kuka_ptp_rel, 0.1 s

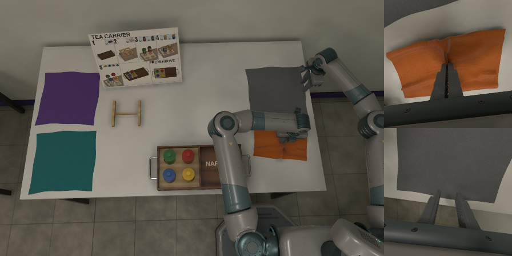R joints 92 10 -96 40 96 -88 -61, 811 -144 72, 0 0 -100, 100 2 0, 35. L joints 96 14 -103 104 92 -77 84, 534 -16 28, 0 0 -100, -9 -100 0, 3. Torso joints 635. Base. Camera 141 436 1417, 32 0 -95, -1 -100 0

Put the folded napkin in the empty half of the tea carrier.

R: PTP_REL {A1 -0.01, A2 -0.04, A3 0.00, A4 -0.09, A5 0.00, A6 0.00, A7 -0.05}
L: PTP_REL {A1 0.57, A2 0.12, A3 0.53, A4 0.04, A5 0.71, A6 -0.53, A7 -0.16}
L: GRIP(3.3)
